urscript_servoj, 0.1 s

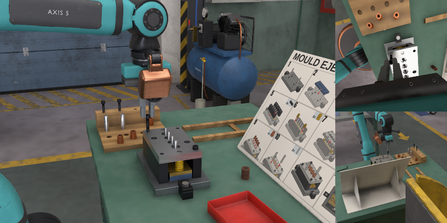R joints -12 -30 127 0 84 101, 346 60 137, 0 0 -100, 100 2 0, 11. Camera 171 -744 431, 26 91 -34, 96 -27 -1
servoj([-0.2098, -0.5244, 2.2079, -0.0011, 1.4591, 1.7632])
rq_move(231)

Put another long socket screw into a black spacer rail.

servoj([-0.2116, -0.5250, 2.2205, -0.0012, 1.4466, 1.7651])
rq_move(254)
